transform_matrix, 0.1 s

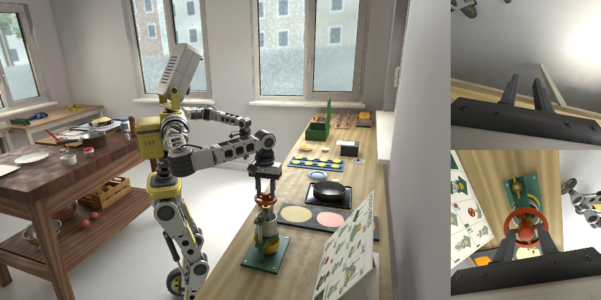R 347 -488 260, 0 0 -100, -82 57 0, 40. L 450 221 127, 0 0 -100, 52 86 0, 28. Base. Camera 50 -1448 807, 15 93 -35, 98 -19 -6
right matrix: -0.570 -0.822 0.002 0.347 -0.822 0.570 0.000 -0.488 -0.001 -0.002 -1.000 0.260; gripper: 0.040
left matrix: -0.855 0.518 0.004 0.450 0.518 0.855 -0.003 0.221 -0.005 -0.001 -1.000 0.127; gripper: 0.028
base: 0.000 0.000 0.000

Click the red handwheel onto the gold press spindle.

right matrix: -0.569 -0.822 0.001 0.348 -0.822 0.569 0.000 -0.486 -0.001 -0.001 -1.000 0.277
left matrix: -0.855 0.518 0.004 0.450 0.518 0.855 -0.003 0.220 -0.005 -0.001 -1.000 0.127
